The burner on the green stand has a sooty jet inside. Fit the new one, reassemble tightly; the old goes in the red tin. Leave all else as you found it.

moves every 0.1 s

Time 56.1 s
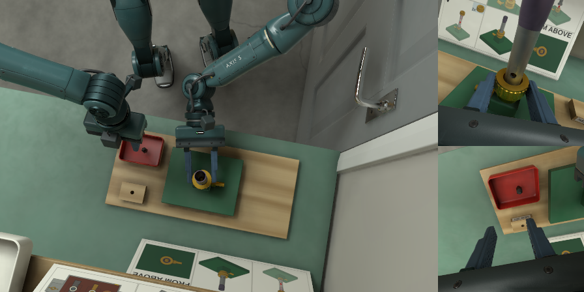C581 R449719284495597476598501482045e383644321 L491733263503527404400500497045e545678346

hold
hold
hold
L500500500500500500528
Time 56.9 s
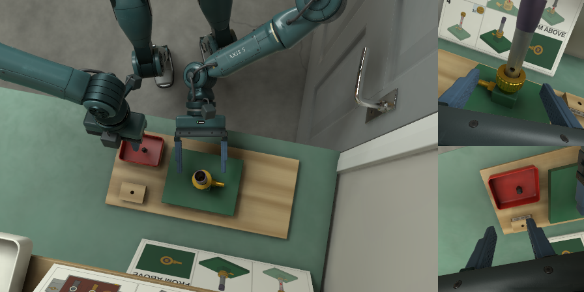C581 R449719284495597476598501482045e383644321 L491730270502527404400500498090e549676347

L500478535e514485503
L500474536
L499475534
L500477529
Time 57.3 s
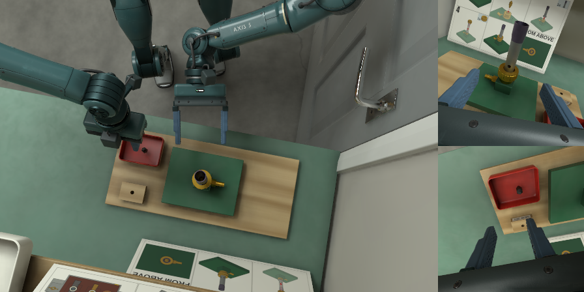C581 R449719284495597476598501482045e383644321 L491719285501527404400499498090e555670349

L500483520
L500490512
L500495505
hold
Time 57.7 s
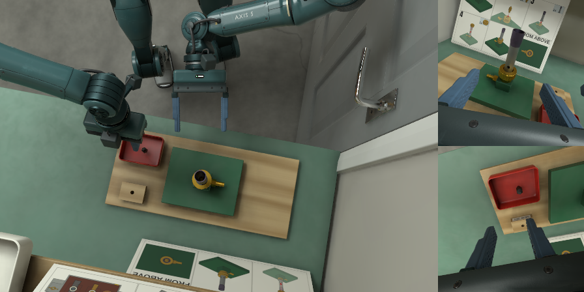C581 R449719284495597476598501482045e383644321 L491715290502527404400499498090e557667349

hold
hold
hold
hold
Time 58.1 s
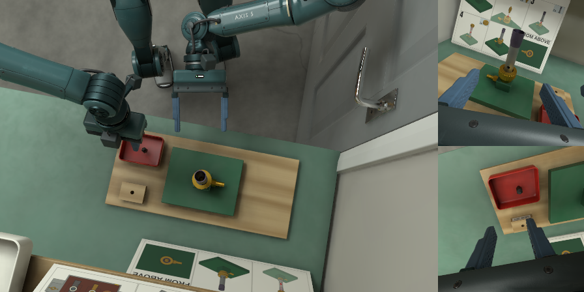C581 R449719284495597476598501482045e383644321 L491715290502527404400499498090e557667349

hold
hold
hold
hold
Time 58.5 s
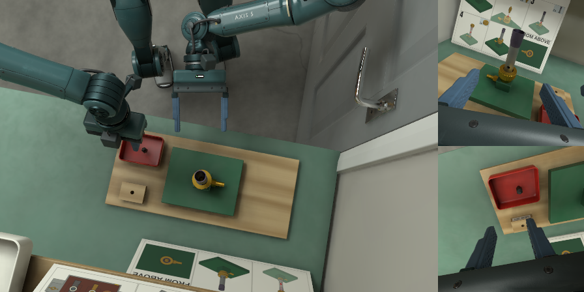C581 R449719284495597476598501482045e383644321 L491715290502527404400499498090e557667349

done
